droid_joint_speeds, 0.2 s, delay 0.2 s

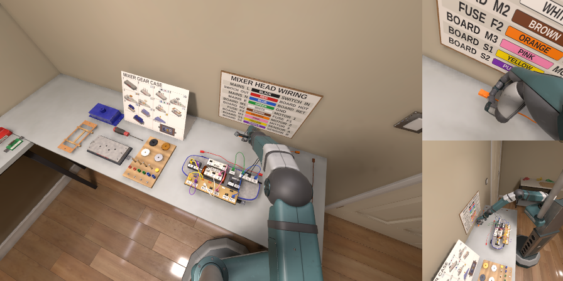R joints -76 73 62 4 29, 208 734 49, -25 19 -95, 59 81 0, 0, tips 18 39 107, 19 51 108, 7 46 61. Torso joints 738. Base. Head 82 58. Camera -51 241 855, 7 52 -85, 99 -14 0

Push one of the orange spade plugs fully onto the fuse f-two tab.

[0.01, -0.09, 0.07, 0.02, -0.01, 1.00, 0.000, 0.000, 0.000, 0.000, 0.000, 0.000, 0.000, 0.000, 0.000, 0.000, 0.000, 0.000, 0.00, 0.00, 0.00]
